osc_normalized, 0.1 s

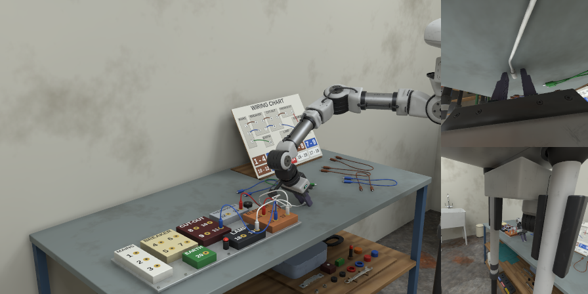R 550 334 16, -6 -58 -81, 100 -8 -2, 26. Base. Camera -545 1742 772, 70 -65 -30, -68 -73 -2

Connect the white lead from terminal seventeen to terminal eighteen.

[0.000, 0.000, 0.000, 0.000, 0.000, 0.000, 1.00, 0.000, 0.000, 0.000]
